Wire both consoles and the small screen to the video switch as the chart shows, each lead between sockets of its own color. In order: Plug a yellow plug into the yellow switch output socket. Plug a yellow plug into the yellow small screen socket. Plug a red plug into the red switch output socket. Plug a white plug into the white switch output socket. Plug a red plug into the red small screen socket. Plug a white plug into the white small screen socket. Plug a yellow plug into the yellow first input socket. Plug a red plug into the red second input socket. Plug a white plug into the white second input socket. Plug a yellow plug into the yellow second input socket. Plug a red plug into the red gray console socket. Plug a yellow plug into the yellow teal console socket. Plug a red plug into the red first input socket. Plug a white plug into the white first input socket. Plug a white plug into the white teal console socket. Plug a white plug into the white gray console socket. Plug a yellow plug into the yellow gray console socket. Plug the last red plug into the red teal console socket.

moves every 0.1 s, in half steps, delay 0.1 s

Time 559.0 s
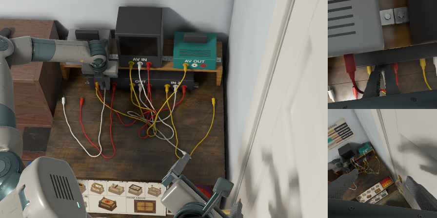C556 R517714350521569569574535442128e508699224 L431875528500599517600500496021e362772482

hold
hold
hold
hold
L500478494
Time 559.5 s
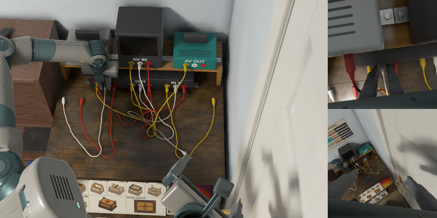C556 R517714350521569569574535442128e508699224 L431875528500599517600500496020e362772482

L499456490
L499428487500500503500
L498408483500500506497
L500392479499500508500e495450497
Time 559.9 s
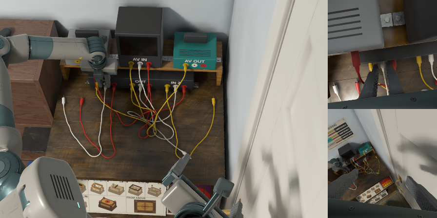C556 R517714350521569569574535442128e508699224 L431866527499598517600501496017e360768481

L497382476499500511500
L488386474498500513500
L474400473498500513500
L464426473499500511500
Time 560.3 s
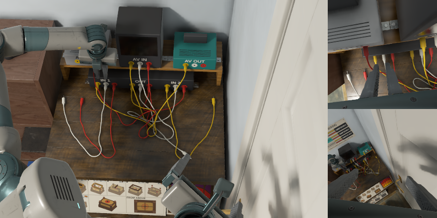C556 R517714350521569569574536442128e508699224 L430849524494598517600506496017e358762481

L462454477499500508500
L474476485
hold
hold
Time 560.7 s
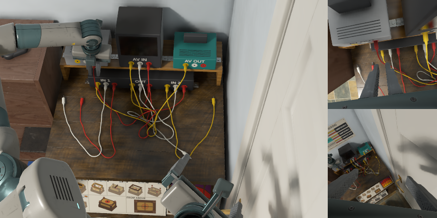C556 R517714349521569569574535442128e508699224 L425842520490598517599511496017e354759479

hold
hold
hold
L478494490500496503500
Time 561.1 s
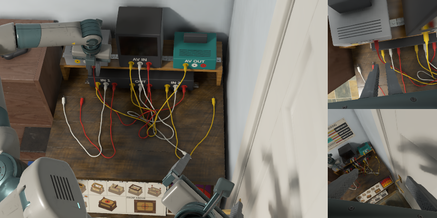C556 R517714350521569569574535442128e508699224 L425842520490598516599511496017e354759479

L456492483500494506500
L425492472499492508500
L405496466498490510500
L388506462499486511500
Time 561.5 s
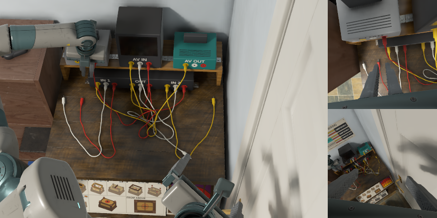C556 R517714350521569569574536442128e508699224 L417841518486598516599514499017e350759477

L385520465498484513500e431514467
L400550476496484514500
L424578489496484514500
L452598502496486514500
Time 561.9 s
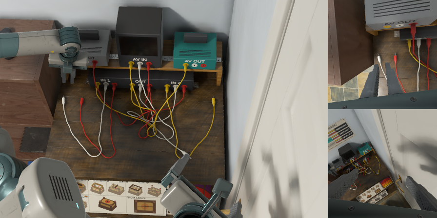C556 R517713349521569569574535442128e508699224 L399846513479597513598521507017e338762472

L471600509498488513500
L485582510499490508500
L490562506500492506500
L494534502
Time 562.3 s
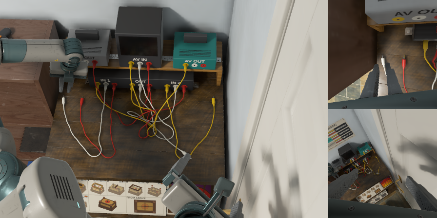C556 R517714350521569569574535442128e508699224 L394862515471595510595527514017e342766474

hold
hold
hold
hold
hold
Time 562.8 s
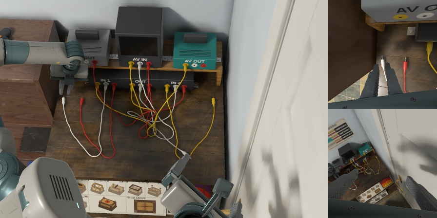C556 R517714350521569569574535442128e508699224 L394865515471595509595528515017e343767475

hold
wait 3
L496516495
L490534495500502500500
L483554493
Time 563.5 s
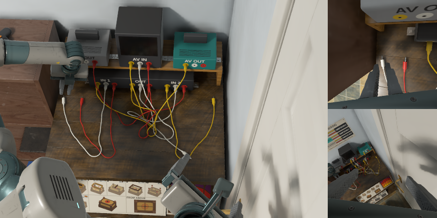C556 R517714350521569569574535442128e508699224 L394865515471595509595528515017e343767475

L481560493e505516503
L482558494502502499500e505512503
L488546495e504508502
L493528495e504508502
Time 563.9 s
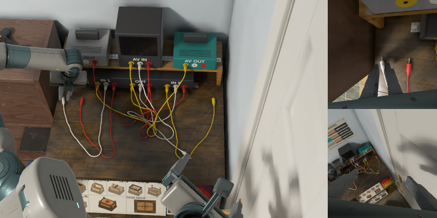C556 R517714350521569569574535442128e508699224 L391876514471595509595528514017e344770475

L496512495
hold
hold
hold
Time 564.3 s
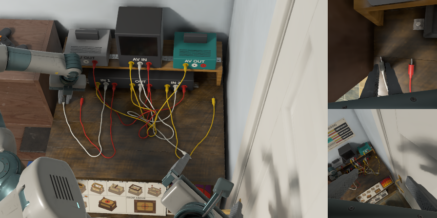C556 R517714350521569569574535442128e508699224 L390879514471595510595527514017e344771475

L499498498500500500483
hold
L499500498
hold
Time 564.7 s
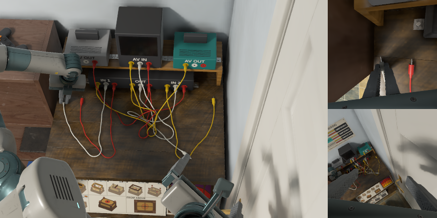C556 R517714349521569569574535442128e508699224 L390879514471595510595527514011e344771475

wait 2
L506478495
L512454492
L523424490502502499500
L529404488502502496500
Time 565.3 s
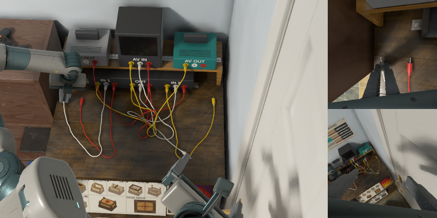C556 R517714350521569569574535442128e508699224 L391875514471595510595527513011e343770475

L535386485500502494500
L538376486499504493500
L546374486501504492500
L558380487501504492500e506460500
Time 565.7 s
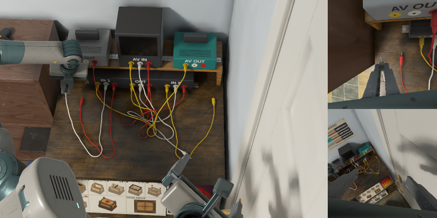C556 R517714349521569569574535442128e508699224 L398854512476596511597523512011e339765473

L583406492501504492500
L607434498501506492500
L626464502501506492500
L636482507502506490500
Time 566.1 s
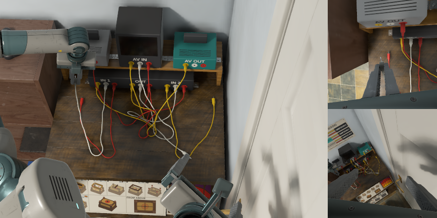C556 R517713349521569569574535442128e508699224 L411842511480597512598519509011e344760475

L638494507501504489500
L640496508501504489500
L637498508501504489500
L637496508501506489500e610490523
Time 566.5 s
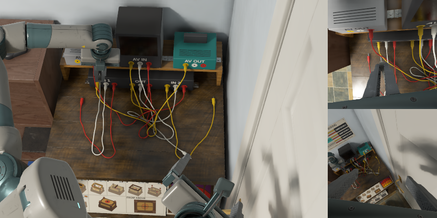C556 R517714350521569569574535442128e508699224 L437841513486598513599513507011e366757482

L637498508502506490500
L638498510504506489500
L638498507502504490500
L637498508501504489500
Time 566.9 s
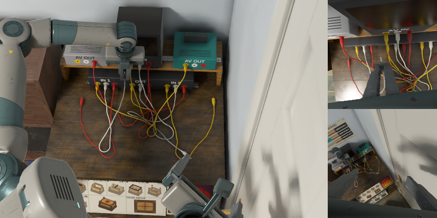C556 R517714349521569569574535442128e508699224 L457841515491599514600508504011e380756485

L637498508501506489500
L637498508501506489500
L638498510502506490500
L638498510502504490500
